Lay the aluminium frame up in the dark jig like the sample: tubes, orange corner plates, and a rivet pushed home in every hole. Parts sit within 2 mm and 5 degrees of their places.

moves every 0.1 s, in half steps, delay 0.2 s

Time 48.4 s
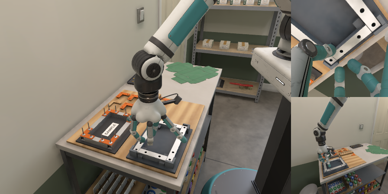C530 R492613392500600502439502421028t500477647i608465634m513518646r487518646l394466635e565484419

R466498593499544501500l497499497
R465498591500544503500l496499497
R466498593501544501500
R466498593500544500500l497499497
R464498593499544501500l496499497
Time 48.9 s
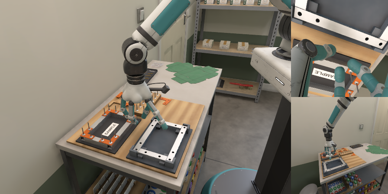C530 R482613417500600502412501453028t500477647i613464629m513518646r487518646l393465635e560486431

R464498593500544503500l496499496
R465498591500544503500l493498494
R468502591500544500500l496498496
R468508591500544500500
R468516588499542501500l497499497
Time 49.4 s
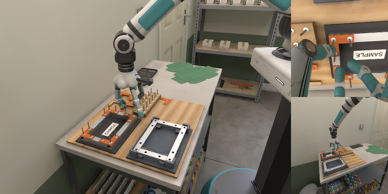C530 R472613442500600501400500494028t500477647i613464629m513518646r487518646l390465632e555492443

R468524583499542501500
R476534566500536500500
R484540546501530501500l497499497
R493536524501522501500
R499528510501514501500
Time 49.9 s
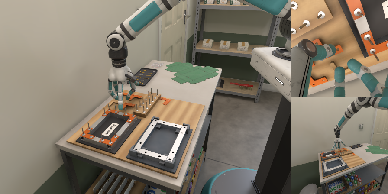C530 R464620463501600500405501531028t500477647i613464629m513518646r487518646l389464631e549504453

R500514503501508501500
hold
R503496500499500501500
hold
R501498501
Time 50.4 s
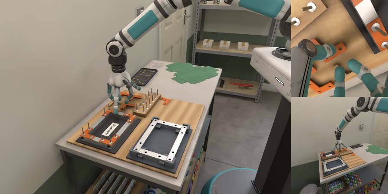C530 R463625465500600500409500541028t500477647i613464629m513518646r487518646l389464631e548507453

R501500501
R501508501
R501516501
R503526500
R504532501
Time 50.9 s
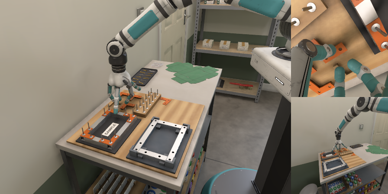C530 R463627465500600500409500541028t500477647i613464629m513518646r487518646l389464631e548508454

R504528501
R501518501
R501508501
hold
hold
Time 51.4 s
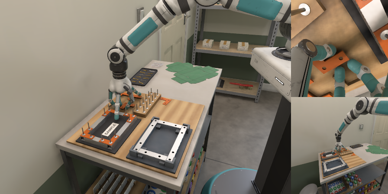C530 R463633465500600500409500541028t500478646i613464629m513518646r487518646l389464631e546512454

Rt500503500m499498500r501498500l499499498
Rt500505500m498497500r502496500
hold
Rt500505500m497496500r502496500
Rt500499500r503496500
Rt500501499m500499499r501499499l496499496
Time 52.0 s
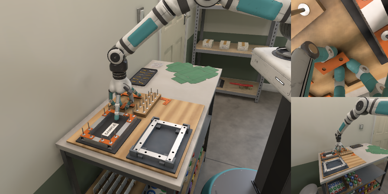C530 R463633465500600500409500541021t500482647i613464629m511515647r489515647l391464633e546512454

Rt500505497i497501503m499498498r502497498l498500498
R503502500i494502505m499498498l501501501
R503496500l502501502
R503486500i494502505l502501502
R504472499i494502505m499497499l502500501
R507458496i494502505
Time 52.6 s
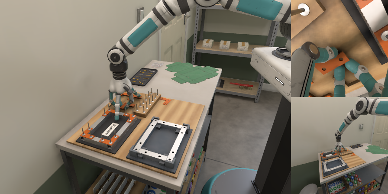C530 R463633465500600500409500541019t500482646i607465634m510515646r490514646l395466636e546511454

R512448487i494502504l501500501
R521440476i494502504r500497498l504501502
R536442460
R550450442i496501502l503501502
R560464432l505502503
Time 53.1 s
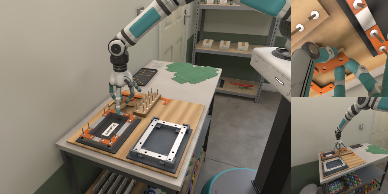C530 R466620461499600500409499541019t500482646i599468640m510514646r490514646l398467638e552498451

R564478425
R566490422
R566500422
R565508424
R562516427
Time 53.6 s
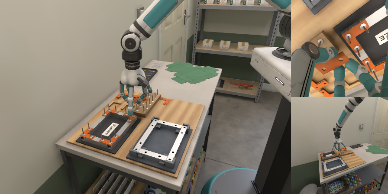C530 R483614441499600500409499541019t500482646i596469641m510514646r490514646l404469642e561484441

R554526438
R540534455
R526536473
R514532488
R507522498
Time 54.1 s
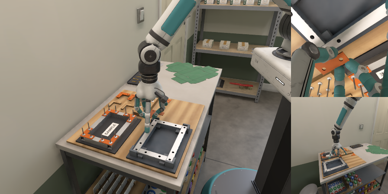C530 R496621424500600500409499541019t500482646i596469641m510514646r490514646l404469642e563482433

hold
hold
Rm500496498r500497499
hold
R501500501500498500500
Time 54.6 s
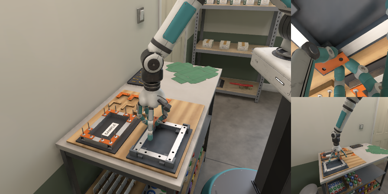C530 R497625423500600500409500541019t500482646i596469641m510514646r490514646l404469642e562484433

R501504501501498499500
R501506501
R501506501
R501506501
R501504504
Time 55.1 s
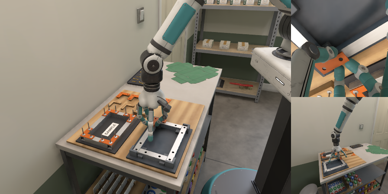C530 R497626423501600501408500540019t500482646i596469641m510514645r489514646l404469642e561485432

R501502504
R501502504t500505498m500498500
R501502501
R501502501
hold
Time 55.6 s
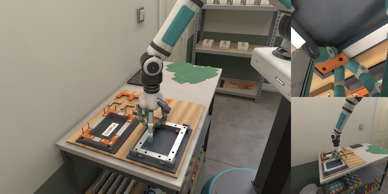C530 R497628423500600501408500540019t500482646i596469641m511514646r489514646l404469642e560486432

hold
Rm499496499
Rt500503499m500497499r500498500
Rt500501500m500499500r500499500
R501498501t500499500m500501500r500501500
Rm501501500
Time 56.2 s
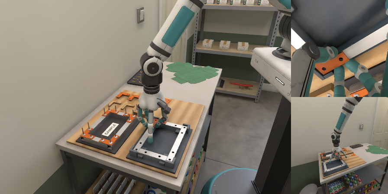C530 R497628423500600501408500540020t500482647i596469641m510514646r489514646l404469642e560486432

Rm501501500r499501500
Rt500499500m502501500r499501500
Rt500498500m502502500r498502500
hold
R503494503i504499498r499501500l496499498
R503484503t500499500i510497494l490497493
R503470503500502500500t500499500i513496491l488496491
R501460504501514499500i511496491r500501501l488496491
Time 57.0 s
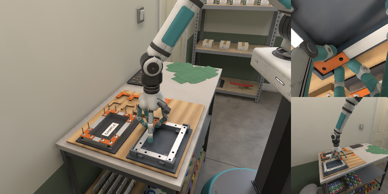C530 R497628423500600501408500540026t500479647i597468641m513517646r488517646l402468641e561485432

R503456508503530500500i508497493m500501500
R509454520504542499500l495498496
R513456532504550499500i503499497l498499498
R516466544504554499500
R518476551504554499500i501500499
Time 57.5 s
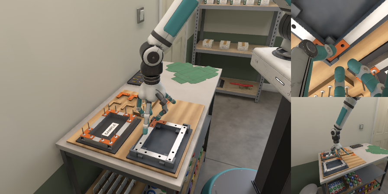C530 R498617426502600503421500561028t500478647i611464630m513518646r487518647l388464630e567478434

R519484555507552498500l498500498
R519490555507552498500
R519496555506552500500
R521498556507552501500
R521498556507552501500l497499497
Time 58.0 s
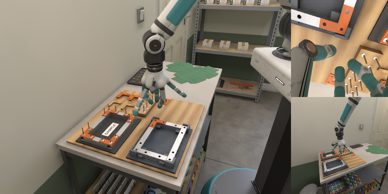C530 R502612439505600506457497590028t500478647i612464629m513518646r487518647l389464631e570475439

R521498556507552501500
R521500556507552501500
R521500556509552503500l498499498
R521500556510552501500
R519502555509552503500
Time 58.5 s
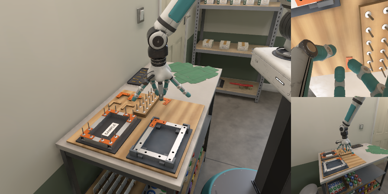C530 R508612454507599509505491599028t500478647i612464629m513518646r487518647l388464630e571474445

R519506555509552503500
R521508553510552504500
R521514553510552504500
R519518552510552504500
R516526546510550504500
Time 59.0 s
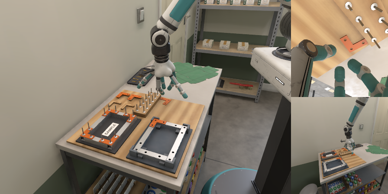C530 R514614470511599513557483581028t500478647i612464629m513518646r487518647l387463629e572474452

R515532539510548504500
R510534530510542504500
R509532517510536504500
R506526508507526504500
R503518503503518503500
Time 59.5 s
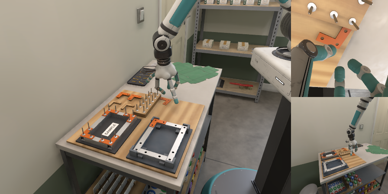C530 R517622481514598516586480546028t500478647i612464629m513518646r487518647l387463629e567480457

R501508501501510501500
hold
hold
hold
hold
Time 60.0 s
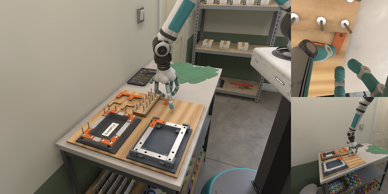C530 R517626482514597517591480535028t500478647i612464629m513518646r487518647l387463629e565481457

hold
hold
R503500500
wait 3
R501512499
R501526499
R501528501
R501520501
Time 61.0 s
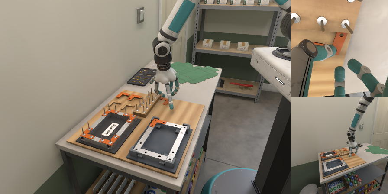C530 R518628481514597517591480535028t500478647i612464629m513518646r487518647l387463629e564483457

R503510500
R503506500
R506502500
R508500500
R513500501
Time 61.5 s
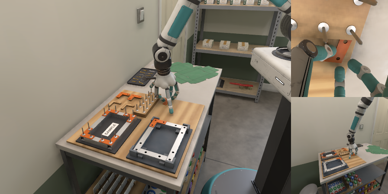C530 R517632481514597517591480535028t500479646i612464629m513518646r487518647l387463629e562485458

R517500500t500499501
R518500498
R518500498t500498501
R516500498
R511500500t500498500
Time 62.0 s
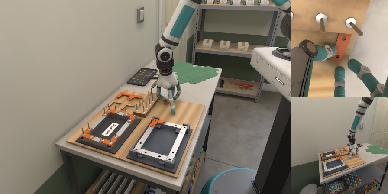C530 R521632481514598517591481535028t500479647i612464629m513518646r487518647l387463629e563484458

hold
R504498501
R501488501
R499476501
R499462501t500501500
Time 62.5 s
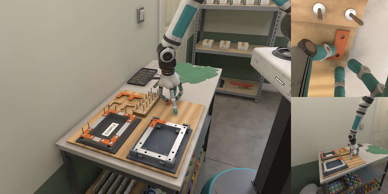C530 R522632481514597517591480535029t500477646i612464629m513518646r487518647l387463629e564483458

R500456500
R501470501
hold
hold
hold
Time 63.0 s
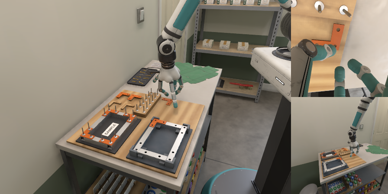C530 R522624481514597517591480535028t500478646i612464629m513518646r487518647l387463629e568478457

R503492500499496501500
R503486500494490503500
R503478500490486504500
R501474501487482507500
R501470501485478510500
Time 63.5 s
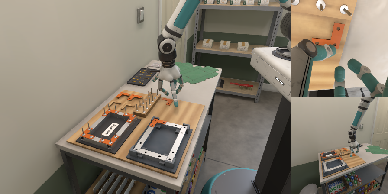C530 R522622481512598515590483540028t500478646i612464629m513518646r487518647l387463629e571476457

R501468501483478509500
R500472497486480509500
R499480496487484507500
R498488493492488506500
R498494493496492504500
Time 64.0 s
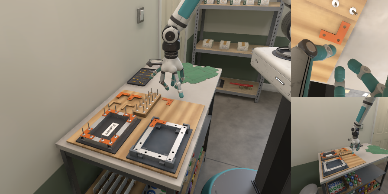C530 R521615480502600503581496558028t500478646i612464629m513518646r487518647l387463629e578470459

R499498496
hold
hold
hold
Rt500497501m502503501r498503501
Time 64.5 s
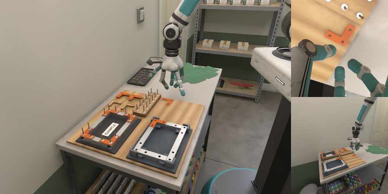C530 R520614479500600501578500562028t500478646i612464629m513518646r487518647l387463629e579470459

Rt500480506m512516506r488516505
Rt500458506m526535506r474535505
Rt500444501m533545501r468543501
Rt500452495m530541495r470541495
Rt500470493
hold
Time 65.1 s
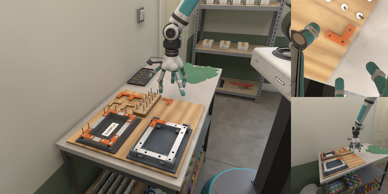C530 R520614479500600501578500562134t500423651i612464629m544560651r457559651l387463629e579470459

hold
hold
hold
hold
Rt500507501m498497500r502497500
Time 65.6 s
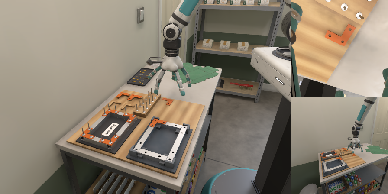C530 R520614479500600501578500562158t500410646i612464629m553573647r447572647l387463629e579470459

Rt500511501m496494500r504494500
Rt500513500m495492499r506492500
Rt500510499m494492499r506492499
Rt500506499m494492499r506492499
Rt500505500m494492500r506492500
Rt500504500m494492500r506491500
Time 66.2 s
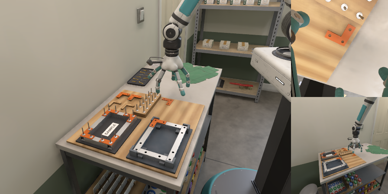C530 R520614479500600501578500562138t500424647i612464629m546563647r455563647l387463629e579470459

Rt500505500m493491500r507491500
Rt500506500m493490500r507490500
Rt500508500m493490500r507490500
Rt500508500m493491500r507490500
Rt500508500m493491500r507490500
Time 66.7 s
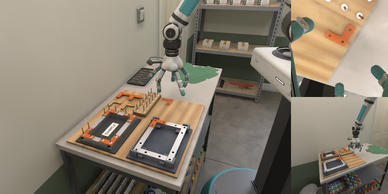C530 R520614479500600501578500562111t500432647i612464629m536550647r464550646l387463629e579470459

Rt500508500m493490500r507490500
Rt500508500m493490497r507490496
Rt500509500m493490493r507490492
Rt500510500m493491490r507491489
Rt500510500m494492489r506492490
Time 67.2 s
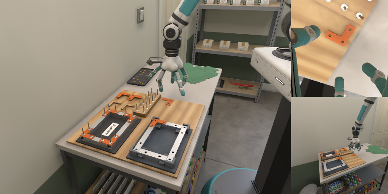C530 R520614479500600501578500562079t500445647i612464629m526536645r474535645l387463629e579470459

Rt500511495m494492492r506492493
Rt500511491m494491495r506492496
Rt500511488m496495499r502497499
Rt500511490r502497499
Rt500511494m498497500r502498500
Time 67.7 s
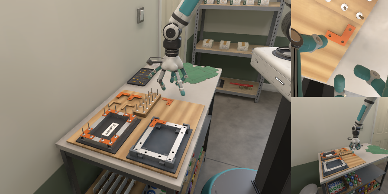C530 R520614479500600501578500562050t500460642i612464629m517524633r483523633l387463629e579470459

Rt500509498
Rt500504501m500499499r501500500
Rt500496501i499500502m498498499r501498499l502501502
Rt500502499i501500500m500499500r500499500l501500500
R503498500500496500500t500503499
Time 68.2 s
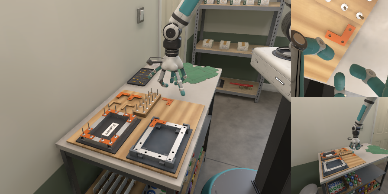C530 R520614479500600501578500562033t500474633i612464629m514520632r486520632l387463629e579470459

R501498499499488499500l499500499
R500498497499478499500
R500500497500466500500
R501500496500456500500
R500498494499448501500
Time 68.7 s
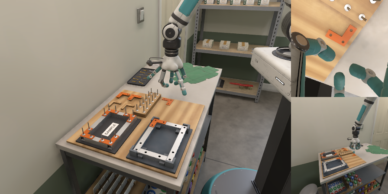C530 R520614478500600500570500571031t500476633i613464629m514519633r486519632l387463629e579470459

R497498494499442501500
R497498494500442500500
R498498493500442500500
R498498493500442500500
R499500496500442500500
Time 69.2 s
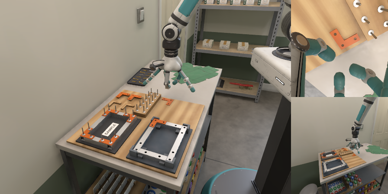C530 R519614477500600500526500597031t500476633i613464630m514519633r486519632l387464629e578470458

R499500496500440500500
R500500494500440500500
R500502494500442500500
R499504496500442500500
R499504496499442501500
